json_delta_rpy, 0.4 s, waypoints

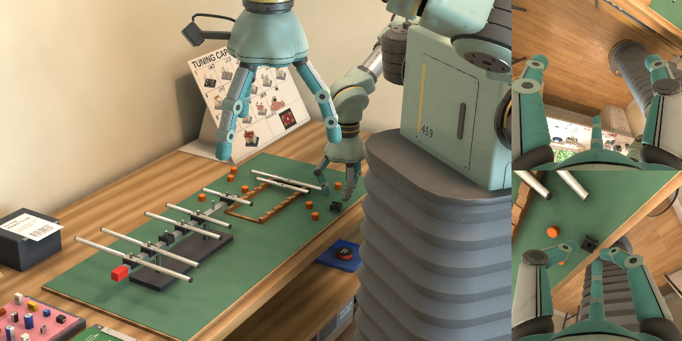R 27 -470 58, 0 0 -100, -75 66 0, 28, tips 0 -39 147, 12 7 147, -11 7 147. L 525 226 535, 0 0 -100, 0 -100 0, 142, tips 0 82 147, 71 -41 147, -71 -41 147. Base. Camera 911 1122 906, -35 -85 -40, -92 38 1

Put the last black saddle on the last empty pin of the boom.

{"right": {"position": {"x": -1.8, "y": 0.4, "z": -30.7}, "rotation": {"roll": 0.1, "pitch": 0.1, "yaw": -1.0}, "thumb": {"thumb_x": 0.0, "thumb_y": 0.2, "thumb_z": 0.0}, "index": {"index_x": 0.2, "index_y": 0.0, "index_z": 0.0}, "middle": {"middle_x": -0.4, "middle_y": 0.4, "middle_z": 0.2}}, "left": {"position": {"x": 0.0, "y": 0.1, "z": 0.1}, "rotation": {"roll": -0.1, "pitch": -0.1, "yaw": 0.0}}, "base": {"forward": -0.2, "left": 0.0, "turn_left": 0.0}}
